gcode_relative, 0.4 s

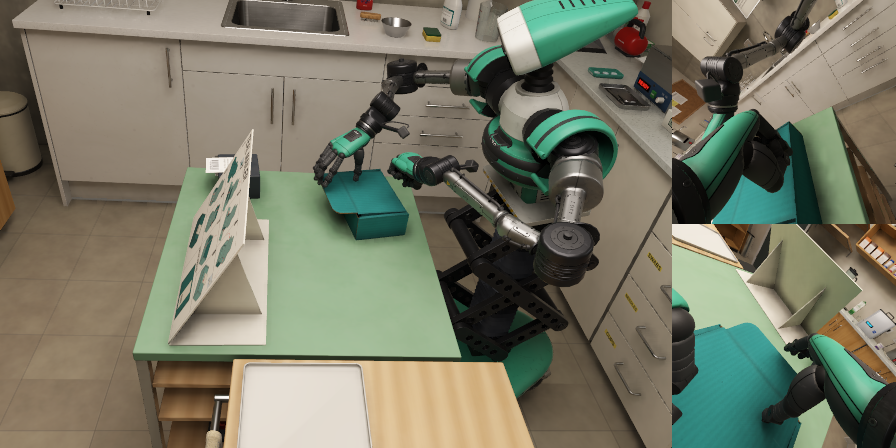R 525 -32 899, 16 9 -98, 87 46 19, 96, tips 15 -8 123, 21 104 125, 4 106 125, -13 107 122, -28 104 102. L 362 7 909, 7 -35 -93, -17 92 -36, 0, tips 21 -44 81, 18 -46 124, 6 -44 74, -10 -40 66, -22 -39 60. Base. Camera 814 1175 1683, -19 -78 -60, -98 17 9

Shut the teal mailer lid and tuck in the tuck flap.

T1 G91 G1 X-27.7 Y6.6 Z-3.0 A-2.2 B4.4 C-7.3 S96.0
T1 M100 (thumb) -0.5 -2.9 0.0
T2 G91 G1 X3.8 Y-20.2 Z-42.6 A-0.1 B-0.2 C0.3 S0.0
